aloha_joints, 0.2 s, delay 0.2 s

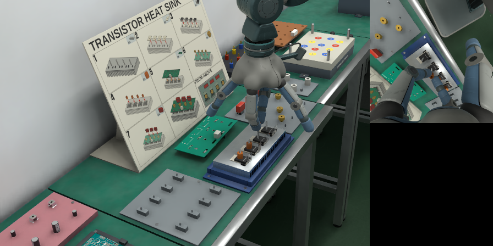R joints 31 -88 15 101 1 64 -48, 405 233 88, 0 0 -100, -26 96 -1, 7, tips 0 -12 157, 107 0 151, 0 14 157, -107 0 151. Torso joints 489. Camera -91 1048 659, 56 -65 -51, -78 -62 -6
[0.535, -1.544, 0.268, 1.763, 0.012, 1.113, -0.840, 0.04, 0.000, -0.012, 0.157, 0.107, 0.000, 0.151, 0.000, 0.014, 0.157, -0.107, 0.000, 0.151, 0.489]

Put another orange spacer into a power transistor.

[0.539, -1.548, 0.273, 1.774, 0.010, 1.095, -0.841, 0.00, 0.000, -0.008, 0.155, 0.108, 0.000, 0.150, 0.000, 0.008, 0.154, -0.108, 0.000, 0.150, 0.489]
